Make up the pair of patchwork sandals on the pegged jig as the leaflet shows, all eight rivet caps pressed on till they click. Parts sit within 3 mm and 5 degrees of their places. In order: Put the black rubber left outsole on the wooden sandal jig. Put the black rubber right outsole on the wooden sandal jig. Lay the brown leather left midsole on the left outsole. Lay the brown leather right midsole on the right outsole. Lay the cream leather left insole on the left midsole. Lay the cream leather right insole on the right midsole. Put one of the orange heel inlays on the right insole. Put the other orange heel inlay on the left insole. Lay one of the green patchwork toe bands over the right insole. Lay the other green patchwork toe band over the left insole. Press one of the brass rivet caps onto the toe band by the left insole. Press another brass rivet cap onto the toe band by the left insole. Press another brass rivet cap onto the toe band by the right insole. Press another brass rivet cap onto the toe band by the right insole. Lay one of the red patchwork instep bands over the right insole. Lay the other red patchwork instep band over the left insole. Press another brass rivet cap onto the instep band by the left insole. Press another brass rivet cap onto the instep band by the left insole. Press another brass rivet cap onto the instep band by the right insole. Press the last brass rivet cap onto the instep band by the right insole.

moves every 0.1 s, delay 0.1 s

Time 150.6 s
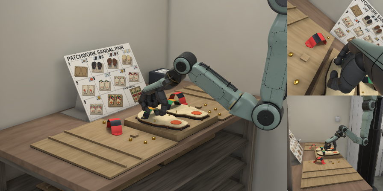C516 R510641672497600502424496565013t522533629i524578630m508552589r487549579e609622626

R502510455t500502500i500499500m500500501r500499500
R502515463i500502501r500500501
R501520474
R500519487
R500515496
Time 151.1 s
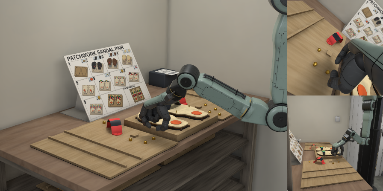C516 R511649652497600502424496564011t522535629i524577631m508552590r487548579e618622623

R500508499
R500502500500499500500
hold
hold
R500505500
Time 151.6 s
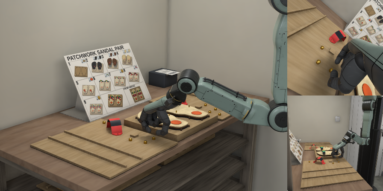C516 R511652651497600502423497564011t522535628i524578631m508552590r487549580e620622622

R500511501500501500500
R500512501
R501511500
R501507500
hold
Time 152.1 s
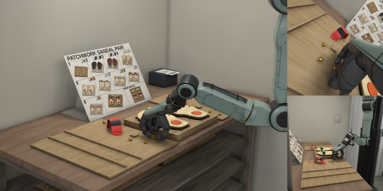C516 R511657652498600502424497564011t522535628i524578631m508552590r487549580e621622622

hold
Rt500502500i500498500
Rt500505500i500495500
Ri500495500
Ri501495500
Ri501495500
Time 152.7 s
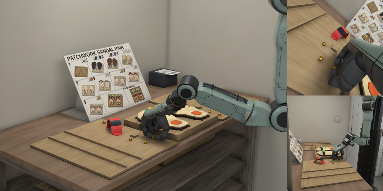C516 R511657652497600502424497564004t522539628i524573631m508552590r487549580e621622622

Rt500501500i501495500
Rt500501500i500495500
Rt500503500i500499499
Rt500503498i500496497m500500499r500500499
Rt501507496i502493495m500500496r500500496
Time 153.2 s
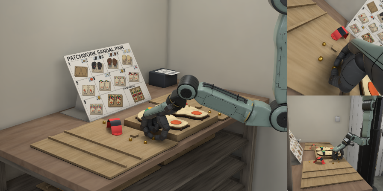C516 R511657652497600502424497564001t522541629i524569631m508552590r487549580e621622622

R500499500t501510494i502489494
R500494500t501507497i501492496m500500496r500500496
R499487501t501509496i501491496m500500496r500500497
R496481509i502490496m500500496r500500497
R494477520t501511495i502489495m500500496r500500497
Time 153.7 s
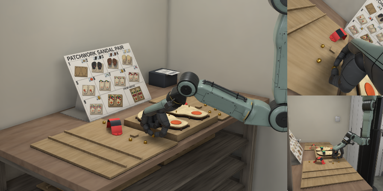C516 R511653652497600502424497564000t522542628i525567630m508552583r487549574e620622622

R491480532t501512495m500500496r500501497
R488485541i502488493m500500496r500501497
R486487545
R487488544t502512494m500501497r500501497
R489489540
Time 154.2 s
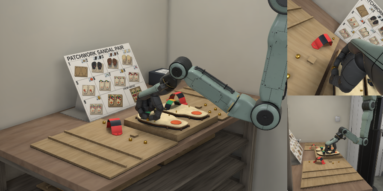C516 R505644673498600501423497564000t522542629i524567631m508553578r487550570e608622626

R491492533
R494500521m500501499r500501499
R497507510
hold
R500501500
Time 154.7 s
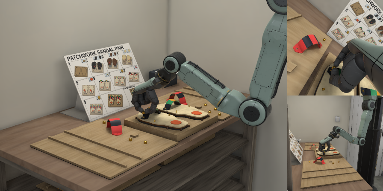C516 R502643686498600502423497564000t522542629i524567631m508554576r487551567e599620631

hold
hold
R500505500500499500500
R500509500
R500509500
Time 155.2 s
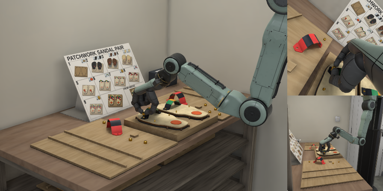C516 R502645686498600502423497564000t522542629i524567631m508554576r487551567e600620631

R500508500
R500509500
R500510499
R501509499500500500500
hold
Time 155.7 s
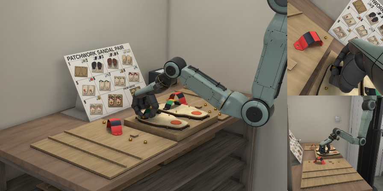C516 R502648686497600502423496564000t522542628i525567631m508554576r487551567e601621631

R500508499
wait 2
R500506499
R500503499
R500500499
R500498499t502509496i502491495
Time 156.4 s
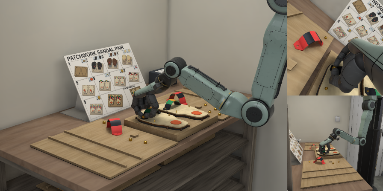C516 R502648686497600502423496564000t522541628i525567631m508554576r487551567e601621631

Rt501503499i501497499
Rt500499500i500500499
Ri500501500
R500499500t500498500
Ri500502500
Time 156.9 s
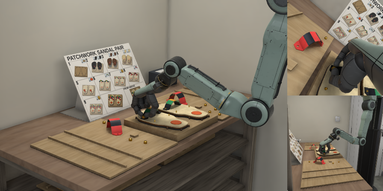C516 R502647686497600502423496564001t522541628i525568631m508554576r487551567e601621631

Rt500496500i499504500m500500501r500500501
Rt500493500i499509500m500499506r500498506
Rt500495500m500499507
Rt500498501m500500507r500499506
R500499500m500500507r500499507
R500493499t500501500m500499506
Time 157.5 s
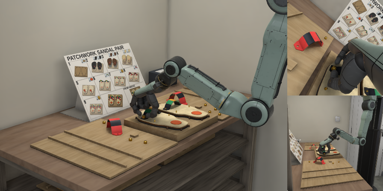C516 R502647686497600502423496564011t522535629i524577631m508553582r487549573e601621631

R499488496m500499505r500499504
R494490483
R490495469r500500501
R487500459
R485503453
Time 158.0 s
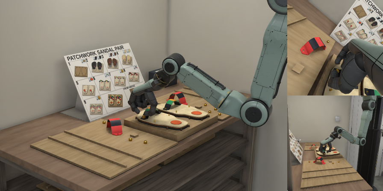C516 R499643678497600502423496564010t522535629i524577631m508552589r487548579e600620630

R485505451
R485506452
R486509459
R489513468499500500500
R494515482
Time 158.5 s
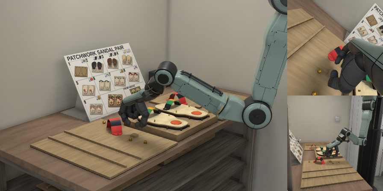C516 R491646653497600503423496564010t522535629i524577631m508552589r487548580e598620625

R498515494
R500509499
hold
hold
R500506500
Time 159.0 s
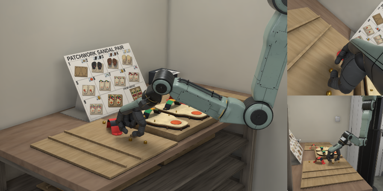C516 R489652648497600502423497564010t522535629i524577631m508552589r487548580e599621624

R501511500
R501513501
R500511501
R500506500
hold
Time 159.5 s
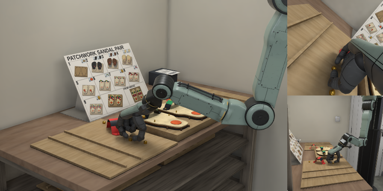C516 R489657648497600502423497564010t522535629i524577631m508552589r487548580e600621624

hold
Rt500501500i500498500
Rt500505500i500495500
Ri500495500
Ri500494500
Ri501494500
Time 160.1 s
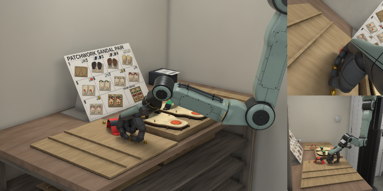C516 R489657648497600502423497564005t522539629i524573631m508552589r487548580e600621624

Ri501494500
Rt500502500i501494500
Rt500500499i500498498
Rt501505497i501495496m500500497r500500497
Rt502510495i502491494m500500496r500500496
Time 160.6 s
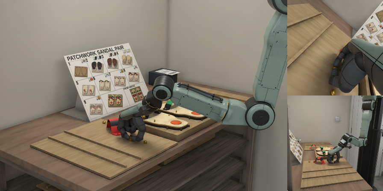C516 R489657648497600502423497564001t522540629i525567632m508552589r487548580e600621624

R500499500
R500494500t501510496m500500496r500500496
R500486501t501511496i501490496m500500496
R503478507t502511495i502489495m500500496r500500497
R507473515t502512495i502488494m500500496r500501497
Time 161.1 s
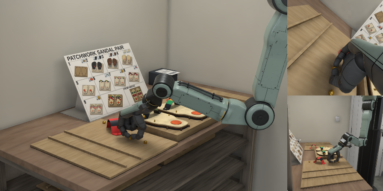C516 R489654648497600502423496564000t522541628i525567631m508553583r487549574e600621624

R514477528
R519484539t502513494m500500496r500501497
R521488544
R521488544m500501497r500501497
R521489544
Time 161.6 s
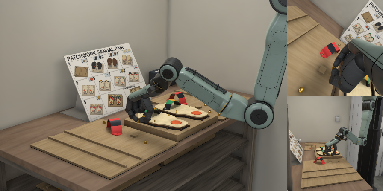C516 R497643665497600502423497564000t521541629i525566631m508553578r487550570e601621627

R521490544
R521489544t503513494r500501499
R521489544
R521490544
R520493541
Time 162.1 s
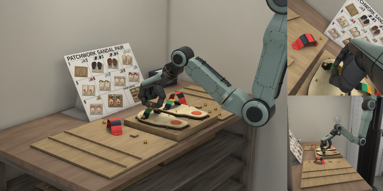C516 R510637689497600501423497564000t522541629i525566631m508554576r487551567e602621631

R515505530
R509517519
R504520509
R501516502
R500509499
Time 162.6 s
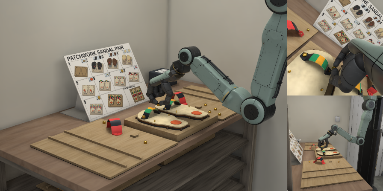C516 R517641704497600501423497564000t522541629i525566631m508554576r487551567e603620634

hold
hold
R499504500
R499508501
R499509500
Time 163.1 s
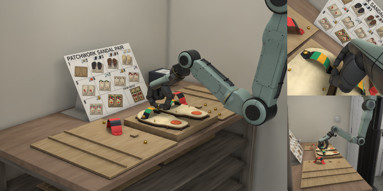C516 R517644704497600502423497564000t522541629i525566631m508554576r487551567e604621633

R499508500
R500509500
R500510500
R500509499
hold
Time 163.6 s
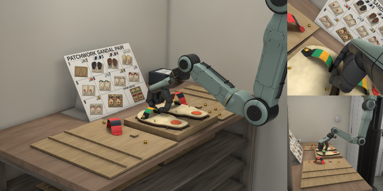C516 R517647704497600502423496564000t522541628i525566631m508554576r487551567e604621633

hold
R500506499
R500503499
R500500500
R500498500t503509496i502491495
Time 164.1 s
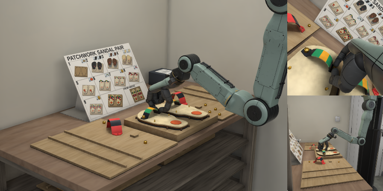C516 R517647704497600502423496564000t522541628i525567631m508554576r487551567e604621633

Rt501503498i501497498
Rt500499500i500500499
Ri499501500
R500499499t499498500
Rt500498500i500502500
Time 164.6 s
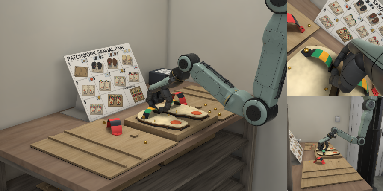C516 R517647704497600502423497564001t522541628i525567631m508554576r487551567e604621633

Rt500496500i500503500
Rt500493501i499508500m500499504r500499504
Rt500495500i499508499m500499508r500497507
Rm500498509r500497508
Rt501501500m500500507r500499507
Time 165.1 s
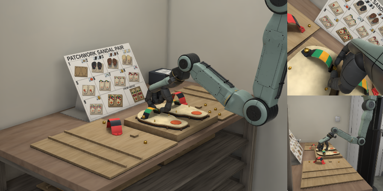C516 R517647704497600502423497564011t522534629i524575631m508552582r487549572e604621633

Rm500500506r500500505
R500499500i500501500r500500504
R500493500
R501485501500501500500
R507477503500502500500
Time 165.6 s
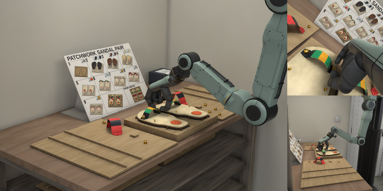C516 R517645704497600502423497564010t523535629i524578630m508552589r487548579e604621633

R516474507500504500500
R529484513500507500500
R541496519500510499500
R546502521500511499500
R547504521500511500500
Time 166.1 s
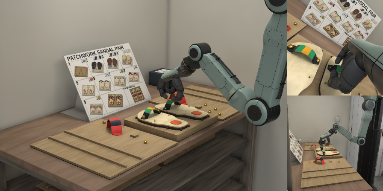C516 R532637711497600503432496573010t523535629i524578630m508552589r487548580e606621633

R547506521500511499500
R547506522500512499500
R547505522500512499500
R547506521500512499500
R546507521501511499500
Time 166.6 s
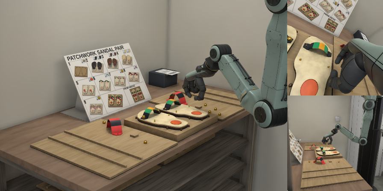C516 R558639722497600502450497586010t523535629i524578630m508552589r487548580e612622628

R543510520501510499500
R532518514500508499500
R520526509500505499500
R509525504501503499500
R502518501
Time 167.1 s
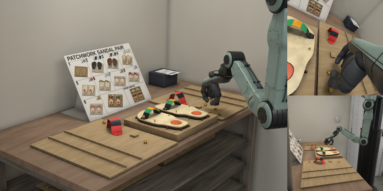C516 R576649729498600502463497593010t523535629i524578630m508552589r487548580e614622624

R500510500
hold
hold
hold
R500505500500500499500
R500510499
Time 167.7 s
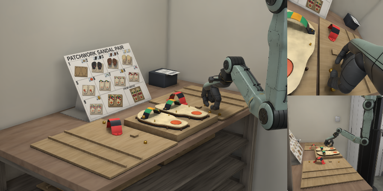C516 R576652729498600503463496593010t523535629i524578630m508552589r487548580e615622622

R500512499
R500510500
R500506500
hold
hold
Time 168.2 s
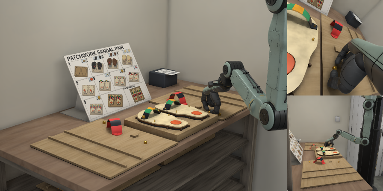C516 R576657729499600503463497593010t523535629i524578630m508552589r487548580e615622621

Rt500501500i500499501
Rt499505500i500495501
Ri500495500
Rt500503500i501494500
Ri501494500
Rt501501500i501495500
Rt500501500i500494500
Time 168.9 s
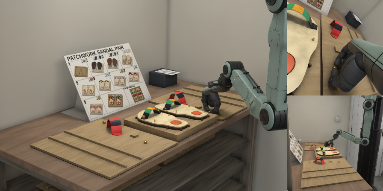C516 R576657729499600503463497593002t522540629i524571631m508552589r487548580e615622621

Rt500504500i500499500
Rt500503498i500496498m500500499r500500499
Rt501507496i502493495m500500497r500500497
R500499500t501510494i502489493m500500496r500500496
R500493500t501507496i502492495m500500496
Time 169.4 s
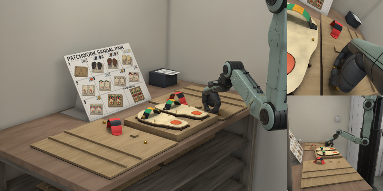C516 R576657729499600503463497593000t522541628i525567631m508552587r487548578e615622621

R499485500t501509496i502490495m500500496r500500497
R493476498500498500500t501510496i502489495m500500496r500500497
R484471495500495500500i502489494m500500496r500500497
R470475491499491500500t501512495i502488494m500500496r500501497
R459481487499488500500i502488493m500500496r500501497
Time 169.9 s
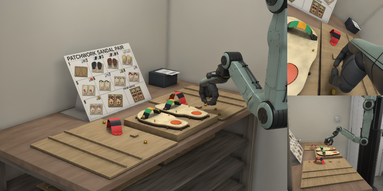C516 R571646728499600503459496591000t522541629i525567631m508552581r487548573e615622624

R453485485500487500500
R452487484500486500500m500501497r500501497
R452487484499486501500
R452488484499486501500
R452489485499486501500m500501499r500502499
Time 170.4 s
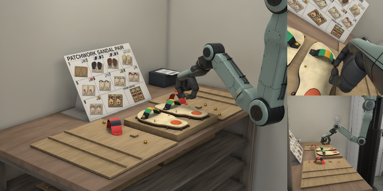C516 R545638720499600503437497577000t522541629i524567631m508553576r487550569e609621632

R455492486499487501500
R465504489500490501500
R477517493500493501500
R489520496
R498517499
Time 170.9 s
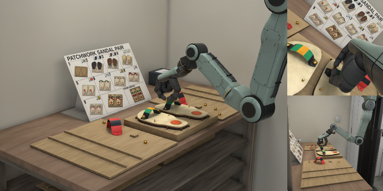C516 R526640714498600502423497564000t522542629i524567631m508554575r487552568e603620638

R501511500
hold
hold
hold
R500503500
R500507500
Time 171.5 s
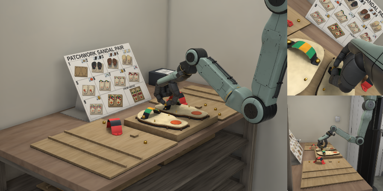C516 R526643714497600502423497564000t522541629i524567631m508554575r487552568e604620636

R500509500
R500509500
R500509500
R500509500
R500509499
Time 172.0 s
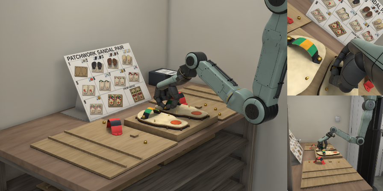C516 R525647714497600502423496564000t522541629i524567631m508554575r487552568e605621635

hold
hold
R500505500
R500502500
R500499500
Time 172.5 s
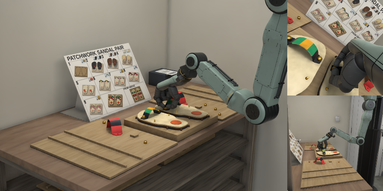C516 R525647714497600503423496564000t522541628i525567631m508554575r487552568e605621635

R500497499t501509497i502490495
Rt501503499i501496498
Rt500499499i500500499
Rt500499499i500501499
R500499500t500498499
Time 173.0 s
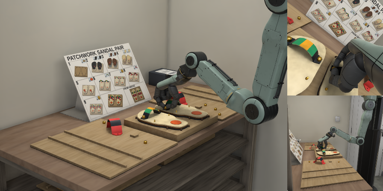C516 R525647714497600502423497564000t522541629i525567631m508554575r487552568e605621635

Ri500502500
Rt500496500i499504500
Rt500493500i499509500m500499504r500499503
Ri499508500m500498508r500499506
Rt500497501m500498509r500499506
R500499500i500502500m499499508r500499506
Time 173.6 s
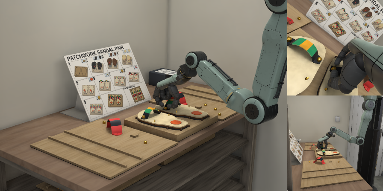C516 R525647714497600502423496564011t522534628i524575631m508553579r487551571e605621635

R500493500t500501500m499500506r500498505
R501486501t500501500r500498505
R506479505m500501502
R512476510m500501501
R522485519
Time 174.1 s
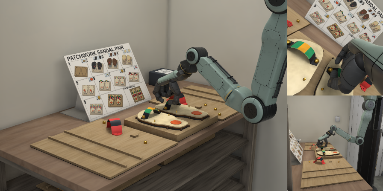C516 R527641715497600503423496564011t522535629i524577631m508552588r487549579e604620637

R532497528m500500501
R537504531
R537506532
R537507532
R537507532
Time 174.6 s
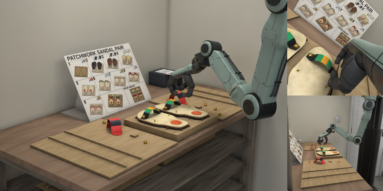C516 R544638729497600502423496564011t522535629i524577631m508552589r487548579e605620643

R537507531
R537506531
R537506532
R535507531
R528514524
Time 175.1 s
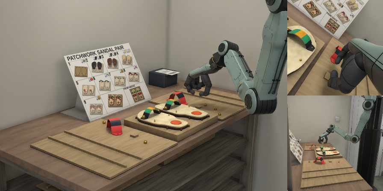C516 R565642747497600502423496564011t522535629i524577631m508552589r487548579e609618652

R519521516
R509521507
R503515502
R500508500
hold
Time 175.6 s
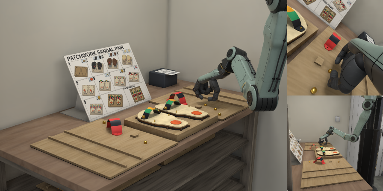C516 R575651754497600502423497564011t522535629i524577631m508552589r487548579e611617655

hold
hold
R500505499
R500510499
R500512500
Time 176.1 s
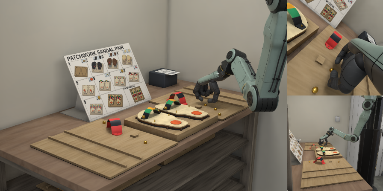C516 R575654754497600502423497564011t522535629i524577631m508552589r487548579e612617654

R500510500
R500506500
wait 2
Rt500502500i500498500
Rt500505500i500494500
hold
